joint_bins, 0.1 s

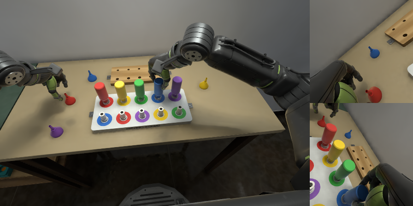R joints 71 36 -64 115 60 -79 36, 471 -60 104, 0 0 -100, 81 58 0, 18, tips 15 23 124, 15 68 125, 6 45 63, -10 43 56, -22 42 51. L joints 55 63 -50 113 54 -75 43, 504 299 65, 0 0 -100, -100 1 0, 33, tips 15 -14 124, 15 -79 125, 6 -44 74, -10 -40 66, -22 -39 59. Torso joints 345. Base. Camera 96 -7 485, 60 -6 -80, -10 -99 0

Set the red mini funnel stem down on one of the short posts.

128 128 128 128 128 128 128 7 128 128 128 128 128 128 128 128 128 128 128 128 128 128 128 125 128 127 128 125 131 129 74 129 123 128 128 132 128 128 128 128 128 128 128 128 128 128 128 128 128 128
